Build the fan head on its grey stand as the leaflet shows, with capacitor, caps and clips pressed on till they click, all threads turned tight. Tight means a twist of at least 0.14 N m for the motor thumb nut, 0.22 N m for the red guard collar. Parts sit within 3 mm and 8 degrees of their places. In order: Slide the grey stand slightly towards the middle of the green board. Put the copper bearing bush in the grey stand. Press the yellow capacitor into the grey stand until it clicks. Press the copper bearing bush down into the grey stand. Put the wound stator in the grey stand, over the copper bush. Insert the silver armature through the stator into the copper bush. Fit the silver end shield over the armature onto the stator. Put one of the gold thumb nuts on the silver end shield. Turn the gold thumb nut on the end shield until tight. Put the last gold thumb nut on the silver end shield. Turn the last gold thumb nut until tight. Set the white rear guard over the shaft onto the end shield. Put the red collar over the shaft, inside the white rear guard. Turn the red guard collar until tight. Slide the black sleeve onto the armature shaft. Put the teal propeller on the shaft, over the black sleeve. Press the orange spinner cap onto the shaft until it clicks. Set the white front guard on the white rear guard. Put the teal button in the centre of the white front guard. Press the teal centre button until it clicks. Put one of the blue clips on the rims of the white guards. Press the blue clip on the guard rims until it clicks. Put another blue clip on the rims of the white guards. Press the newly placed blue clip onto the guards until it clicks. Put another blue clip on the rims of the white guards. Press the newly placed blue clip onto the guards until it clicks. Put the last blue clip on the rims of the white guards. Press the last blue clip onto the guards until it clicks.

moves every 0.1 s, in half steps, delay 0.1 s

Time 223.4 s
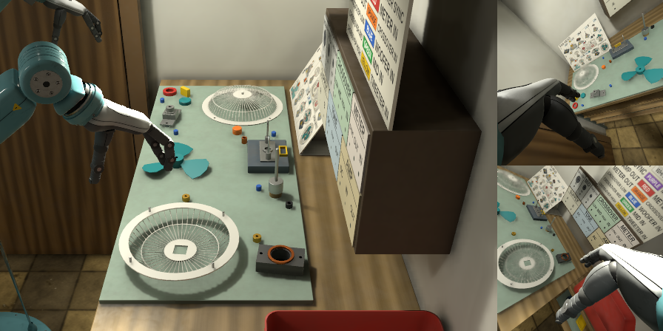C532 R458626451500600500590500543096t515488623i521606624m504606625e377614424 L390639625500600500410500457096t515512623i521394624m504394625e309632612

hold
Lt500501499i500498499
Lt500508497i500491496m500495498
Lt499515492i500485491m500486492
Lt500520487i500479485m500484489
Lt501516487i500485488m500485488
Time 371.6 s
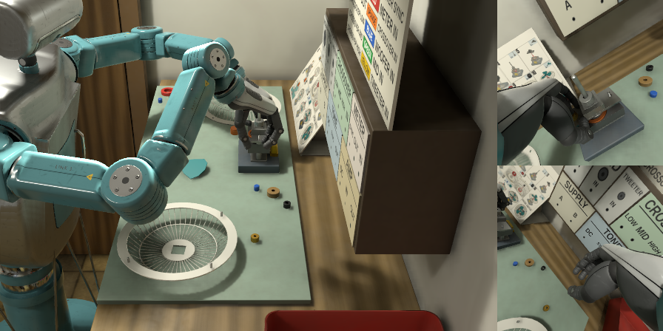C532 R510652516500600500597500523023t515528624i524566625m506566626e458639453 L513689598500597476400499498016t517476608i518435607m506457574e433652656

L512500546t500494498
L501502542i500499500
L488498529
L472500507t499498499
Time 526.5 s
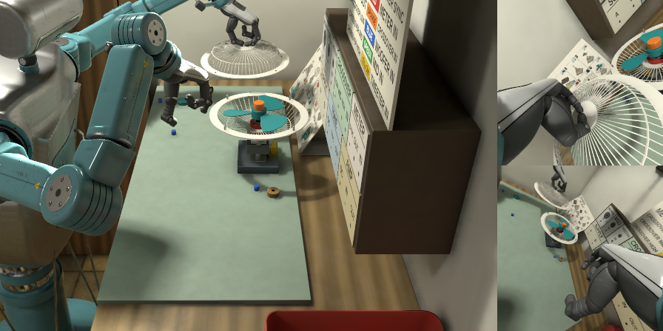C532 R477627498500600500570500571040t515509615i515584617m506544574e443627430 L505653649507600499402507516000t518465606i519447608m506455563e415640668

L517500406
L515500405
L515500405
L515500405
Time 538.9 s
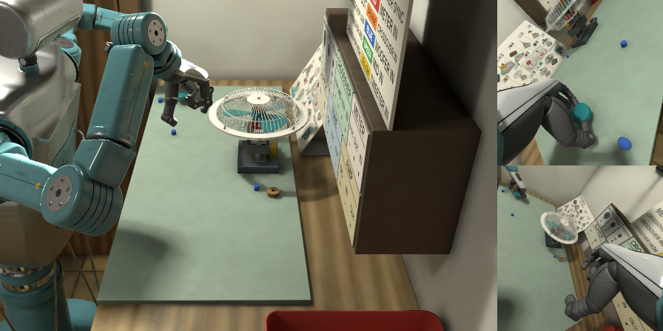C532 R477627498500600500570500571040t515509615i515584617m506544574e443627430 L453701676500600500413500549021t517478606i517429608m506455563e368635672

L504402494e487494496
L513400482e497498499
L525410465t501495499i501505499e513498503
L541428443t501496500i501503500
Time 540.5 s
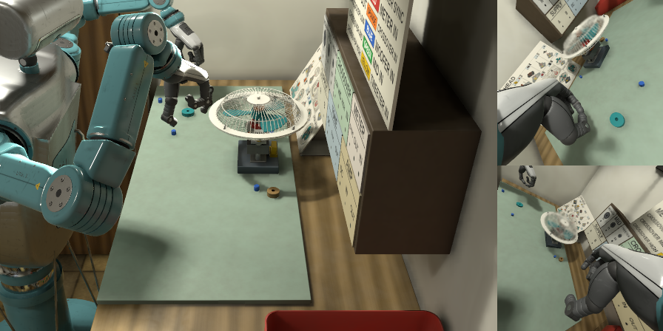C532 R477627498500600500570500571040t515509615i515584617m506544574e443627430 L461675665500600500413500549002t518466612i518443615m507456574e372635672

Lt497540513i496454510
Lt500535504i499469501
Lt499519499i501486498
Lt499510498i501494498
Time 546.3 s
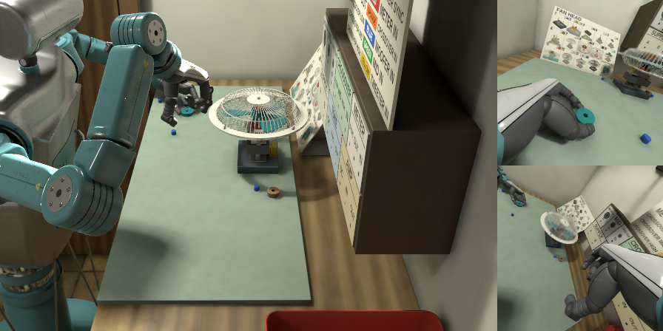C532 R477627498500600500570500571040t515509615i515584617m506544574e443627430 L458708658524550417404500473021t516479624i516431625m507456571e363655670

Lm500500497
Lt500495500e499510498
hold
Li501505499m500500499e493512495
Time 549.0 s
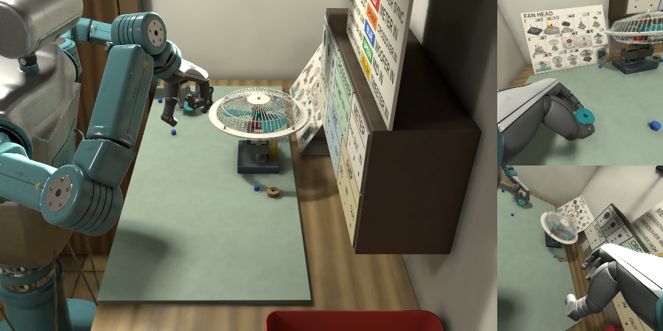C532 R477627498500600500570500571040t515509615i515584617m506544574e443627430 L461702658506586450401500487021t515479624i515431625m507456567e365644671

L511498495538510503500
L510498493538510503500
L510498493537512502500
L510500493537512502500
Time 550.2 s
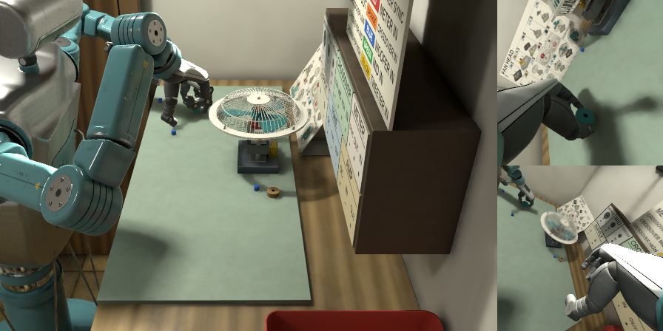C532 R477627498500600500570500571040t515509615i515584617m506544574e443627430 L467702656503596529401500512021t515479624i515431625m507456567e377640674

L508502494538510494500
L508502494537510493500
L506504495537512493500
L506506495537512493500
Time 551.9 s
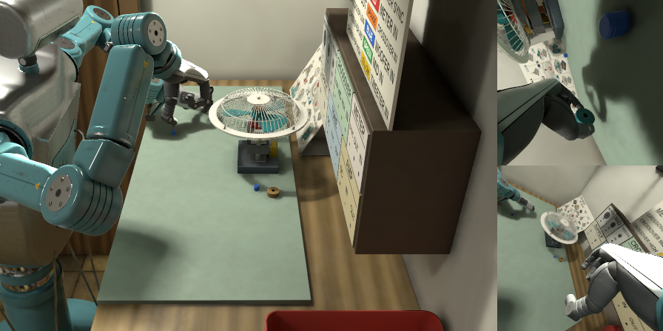C532 R477627498500600500570500571040t515509615i515584617m506544574e443627430 L472703655528553580406500533021t515479624i515431625m507456567e391645674

L500508500
L499508498
L500506500
L499504498
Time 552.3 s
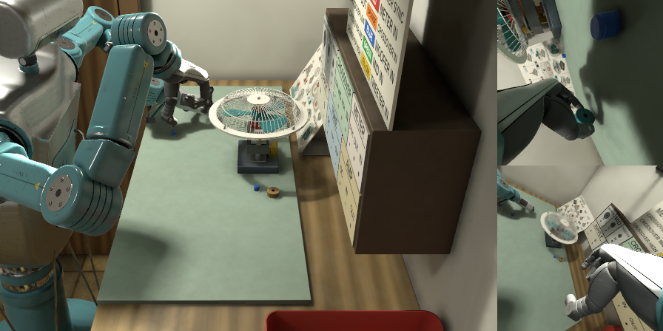C532 R477627498500600500570500571040t515509615i515584617m506544574e443627430 L472705655528553580406499533021t515479624i515431625m507456567e392646674

L498504496
L497502495
L497502495t500496499i501504499
Lt500499500i500501500
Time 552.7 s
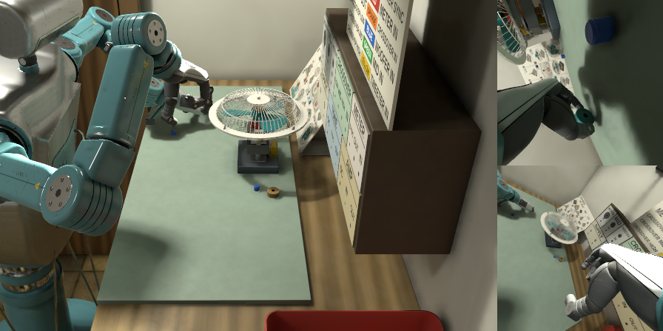C532 R477627498500600500570500571040t515509615i515584617m506544574e443627430 L472705655528553580406500533021t515479624i515431625m507456567e393646674

Lt500501500i500499500
Lt500501500i500499500
Lt500502500i500498500
Lt500503500i500498500
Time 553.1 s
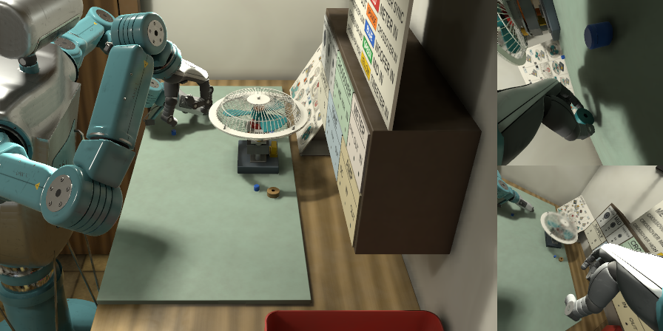C532 R477627498500600500570500571040t515509615i515584617m506544574e443627430 L472705654528553580406499533023t515481624i515429626m507456567e393646674

Lt500506500i500493500m500500501
Lt500508500i500490500m500500504
Lt500504500m500500505
Lm500500505
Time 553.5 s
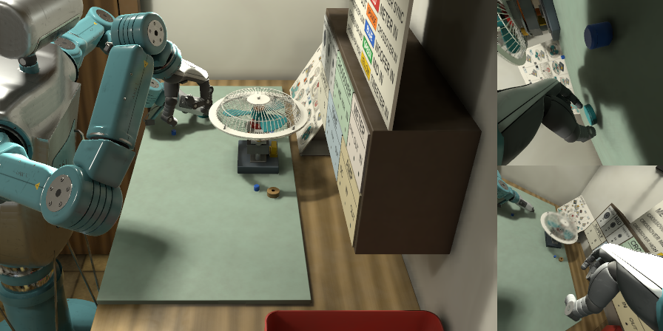C532 R477627498500600500570500571040t515509615i515584617m506544574e443627430 L472705654528553580406499533034t515487624i515421626m507456570e393646674

hold
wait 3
Lt500501500i500499500
Lt500506501i500493501
Lt500514501i500484500m499500501
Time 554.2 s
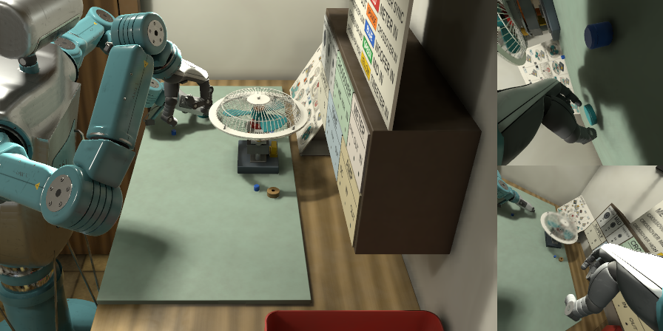C532 R477627498500600500570500571040t515509615i515584617m506544574e443627430 L472705654528553580406500533038t515490625i515416626m507456574e393646674

Lt500520499i500480498
Lt500518498i501484498
hold
hold
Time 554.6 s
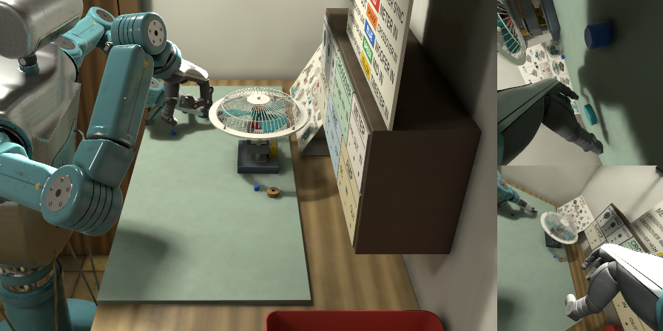C532 R477627498500600500570500571040t515509615i515584617m506544574e443627430 L472705654528553580406500533071t515511623i515395624m506456574e393646674

hold
hold
L500490500t500490501i499505501
L500480500t500485501i499511501
L501478502492502502500t500486499i500512501
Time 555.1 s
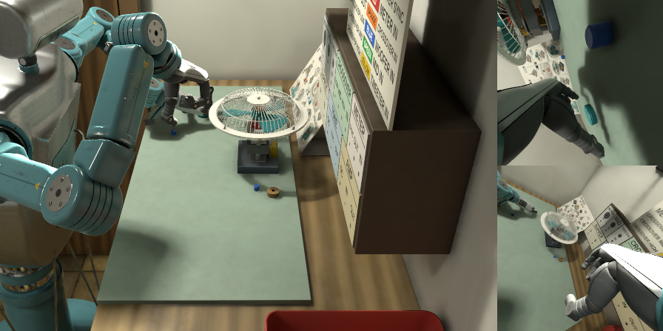C532 R477627498500600500570500571040t515509615i515584617m506544574e443627430 L472704654528553580406500533063t515506624i515400625m506456574e392646674

L501482502480504506500t500489493i500509498
L500486504473506509500t500488486i500509490
L500488504468506512500t501490485i501511483e452486502
L500490504466506513500t501493496i501506496m500500499e455494500
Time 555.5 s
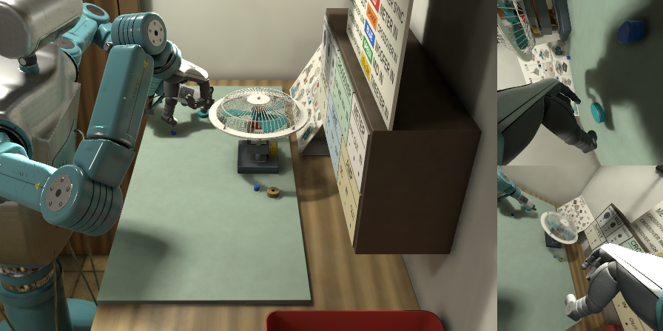C532 R477627498500600500570500571040t515509615i515584617m506544574e443627430 L472701655527566571407500536037t515488614i515416620m506456574e383642674

L500490504466506513500t501487498i502515494m501500497
L498490505467506515500t500499497i500502494m501500500
L498492505465506515500t500493497i501507497m500500499
L503490505465506515500t501484492i502514491m500500497
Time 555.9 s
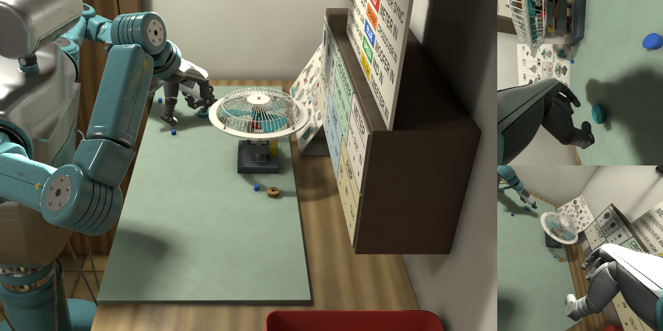C532 R477627498500600500570500571040t515509615i515584617m506544574e443627430 L471700655522583551408499540024t516480609i516427610m507456573e377641674

L501490506465506515500t500505499i500495498m500500501
L500492504467506515500i499489499
L500492504467506515500
L502492504466506517500
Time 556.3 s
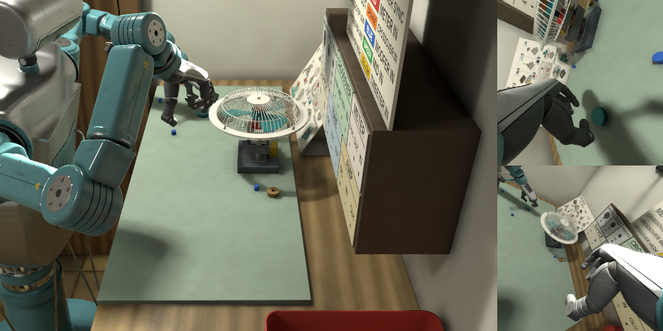C532 R477627498500600500570500571040t515509615i515584617m506544574e443627430 L471698655514595528410500544027t516482607i516424608m506456574e376640673

L502494504466506517500
L502494504471506515500
L502496504477506512500
L501506502484504508500
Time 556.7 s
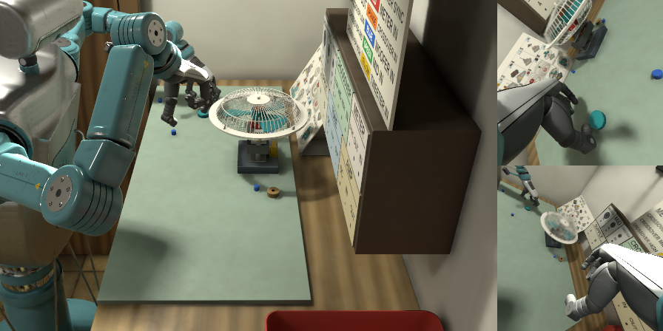C532 R477627498500600500570500571040t515509615i515584617m506544574e443627430 L471697655503600506412500548030t516485607i516422608m506456574e380640674

L500516500491502505500
L499514498496500502500
hold
hold
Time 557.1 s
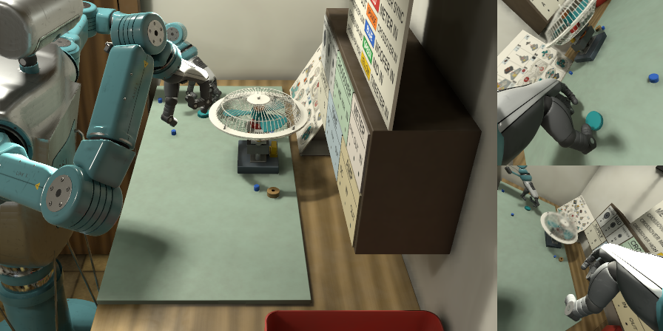C532 R477627498500600500570500571040t515509615i515584617m506544574e443627430 L471699655501600500413501549030t516485607i516422608m506456574e381640674

hold
L500506500
L500514500
L498528501
L498538501
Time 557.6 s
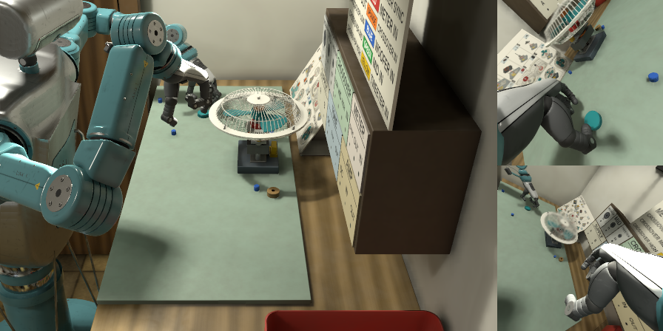C532 R477627498500600500570500571040t515509615i515584617m506544574e443627430 L471701655501600500413501549030t516485607i516422608m506456574e381641674

L498544501501500502500
L500542500
L500532500
L500520500
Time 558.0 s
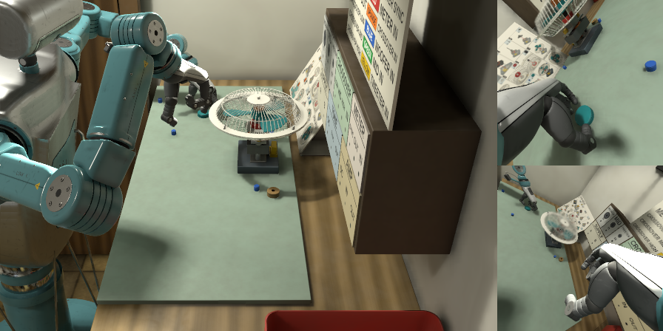C532 R477627498500600500570500571040t515509615i515584617m506544574e443627430 L471710655500600500413500549030t516485607i516422608m506456574e383641674

hold
hold
L500502500t500498499i500502500
Lt500496499i500505500
Lt500496499
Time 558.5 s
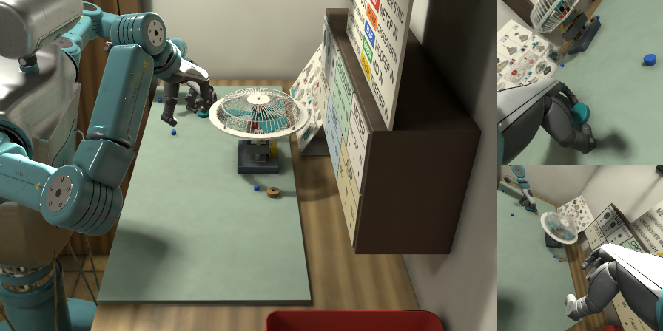C532 R477627498500600500570500571040t515509615i515584617m506544574e443627430 L471711655500600500413500549029t516484607i516423608m506456574e384641674

Lt501495500i501505500
Li501505500
Lt500497500i500505500
Lt499501499i500501499
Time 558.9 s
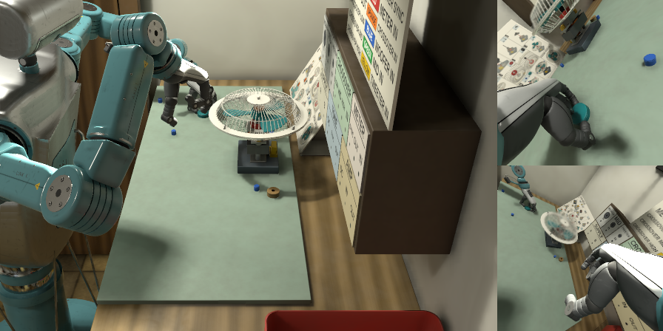C532 R477627498500600500570500571040t515509615i515584617m506544574e443627430 L471711655500600500413500549022t517479607i517428608m506456574e384641674

Lt499498499i500503499m500500498
Lt500494499i501505498m500500497
Lt501494499m500500497
Lt501492498i501507498m500500497
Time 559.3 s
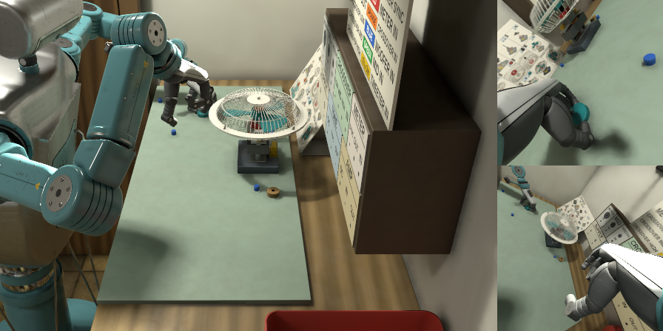C532 R477627498500600500570500571040t515509615i515584617m506544574e443627430 L471712655500600500413500549021t516479606i517430607m506456572e384641674

Lm500500497
Li501507498m500500497
Lm500500497
Lm500500497
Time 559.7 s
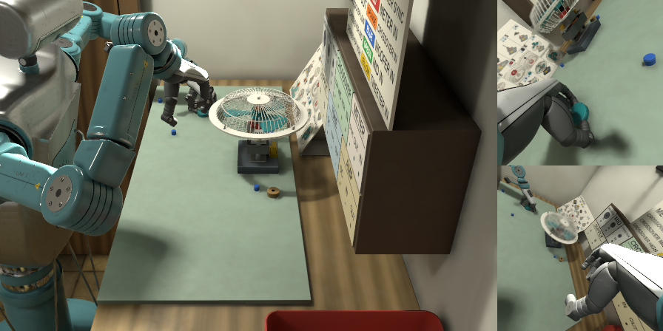C532 R477627498500600500570500571040t515509615i515584617m506544574e443627430 L471712655500600500413500549019t516477606i517430607m506456568e384641674

hold
Lm500500497
hold
hold
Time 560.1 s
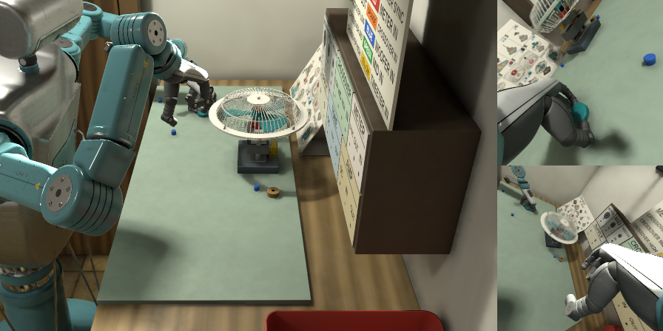C532 R477627498500600500570500571040t515509615i515584617m506544574e443627430 L471712655500600500413500549019t517477606i517430607m507456564e384641674

L500488500m500499499
L500474500
L500452500
L500430500
